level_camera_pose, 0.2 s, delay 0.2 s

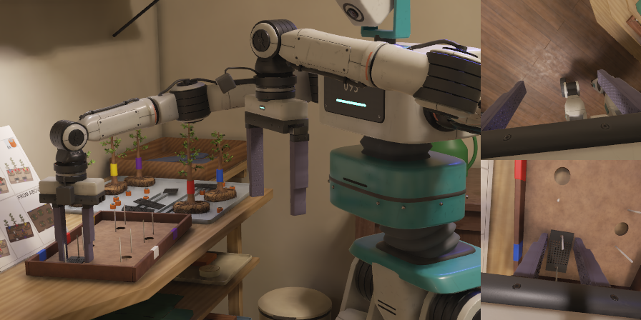R -360 535 1628, 0 100 0, 98 0 -21, 47. L 52 328 1277, 0 100 0, -45 0 89, 128. Base. Camera 559, 0 20 98, 100 2 0
R410634657500600500598500479047 L513582569500600500455500589128 B500500500

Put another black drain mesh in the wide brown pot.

R410623659501600499599499484052
